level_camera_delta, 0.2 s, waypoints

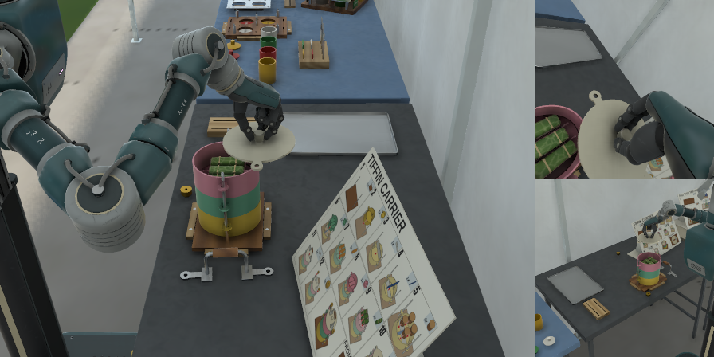R -28 595 998, 1 100 1, 91 -1 42, 10, tips 15 33 124, 24 54 125, 6 61 125, -10 43 56, -22 42 51. Base. Camera 867, -1 58 82, 100 1 0

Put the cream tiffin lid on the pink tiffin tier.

R497501503500500500491t499509497i500499499m500491496r500500500l500500500
